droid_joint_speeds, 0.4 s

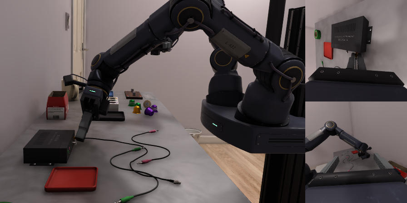R joints 26 8 6 129 78 70 37, 397 -121 1074, 40 91 -7, 92 -40 1, 110. L joints 6 62 26 79 90 -77 53, 609 228 825, 26 57 -78, -1 -80 -60, 8. Torso joints 471. Camera 538 958 1058, -15 -97 -18, -99 14 6

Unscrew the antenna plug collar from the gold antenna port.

[0.00, -0.01, 0.00, 0.00, 0.00, 0.00, 0.01, 0.00, 1.26, -0.11, 1.02, 0.03, 1.11, 0.89, -1.02, 1.00, -0.002]
